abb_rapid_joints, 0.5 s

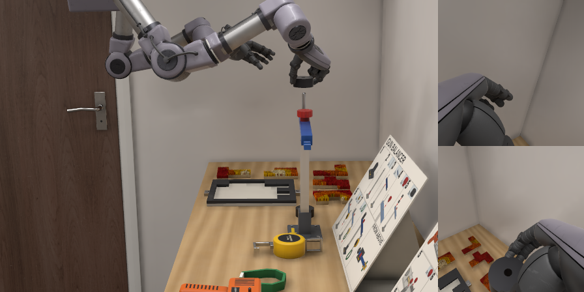R joints 30 15 90 58 -93 -4, 570 -208 413, -26 49 -83, 88 48 1, 45, tips 15 17 124, 23 76 126, 5 77 125, -12 43 56, -28 40 51. L joints -17 8 135 149 57 -86, 465 261 414, 81 -13 -58, -31 -93 -22, 96, tips 15 12 123, 26 -105 124, 5 -106 125, -16 -106 122, -40 -102 103. Torso joints 727. Base. Camera 479 -2003 650, -8 97 -23, 100 7 -3
T_ROB_R: MoveAbsJ [29.8,14.8,90.0,57.7,-92.9,-4.0], vmax, fine, tool0;
T_ROB_R: g_MoveTo 45.0;
T_ROB_R: Set_thumb [15.5,16.6,124.5];
T_ROB_R: Set_index [23.1,76.4,125.6];
T_ROB_R: Set_middle [5.0,76.7,125.3];
T_ROB_R: Set_ring [-11.8,42.7,55.7];
T_ROB_R: Set_little [-27.7,40.1,50.6];
T_ROB_L: MoveAbsJ [-17.3,8.4,134.7,148.7,57.3,-86.0], vmax, fine, tool0;
T_ROB_L: g_MoveTo 96.0;
T_ROB_L: Set_thumb [15.0,12.0,123.1];
T_ROB_L: Set_index [25.9,-105.4,124.4];
T_ROB_L: Set_middle [5.0,-106.2,125.3];
T_ROB_L: Set_ring [-16.1,-106.4,121.7];
T_ROB_L: Set_little [-39.7,-102.0,103.2];
Set_torso [726.5];
Set_base [0.0,0.0,0.0];

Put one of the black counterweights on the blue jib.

T_ROB_R: MoveAbsJ [29.8,14.5,89.1,57.0,-92.0,-4.8], vmax, fine, tool0;
T_ROB_R: g_MoveTo 30.3;
T_ROB_R: Set_thumb [20.8,58.7,109.4];
T_ROB_R: Set_index [21.2,53.8,120.2];
T_ROB_R: Set_middle [5.0,55.0,118.1];
T_ROB_R: Set_ring [-11.6,42.8,55.7];
T_ROB_R: Set_little [-27.3,39.4,51.1];
T_ROB_L: MoveAbsJ [-17.3,8.5,134.6,148.8,57.3,-86.0], vmax, fine, tool0;
Set_base [-0.1,0.1,0.0];
